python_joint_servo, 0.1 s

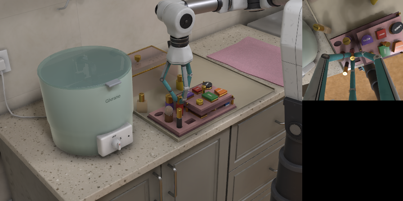R joints 73 25 -82 100 -106 94 45, 436 15 88, 0 0 -100, -87 -49 0, 11, tips 0 -12 198, 9 6 198, -10 6 199. Torso joints 434. Base. Camera -387 1062 879, 58 -63 -51, -75 -66 -4
arm.servo_j([1.272, 0.430, -1.430, 1.753, -1.845, 1.632, 0.782])
arm.gripper.move(0.011)
arm.move_thumb(0.000, -0.012, 0.198)
arm.move_index(0.009, 0.006, 0.198)
arm.move_middle(-0.010, 0.006, 0.199)
torso.move(0.434)
base.move(0.000, 0.000, 0.000)

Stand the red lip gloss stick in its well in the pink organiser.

arm.servo_j([1.263, 0.432, -1.436, 1.749, -1.855, 1.623, 0.779])
arm.gripper.move(0.008)
arm.move_thumb(0.000, 0.004, 0.193)
arm.move_index(-0.012, -0.007, 0.188)
arm.move_middle(0.012, -0.008, 0.188)
